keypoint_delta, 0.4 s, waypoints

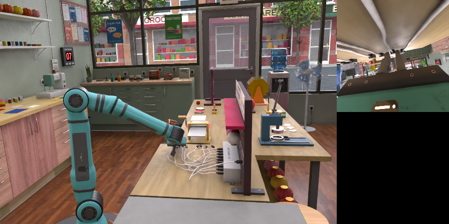R 28 594 1700, 4 57 82, -100 0 6, 16. Camera 611, -1 22 98, 100 4 0

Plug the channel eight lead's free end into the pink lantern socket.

R499496500485501499516501497
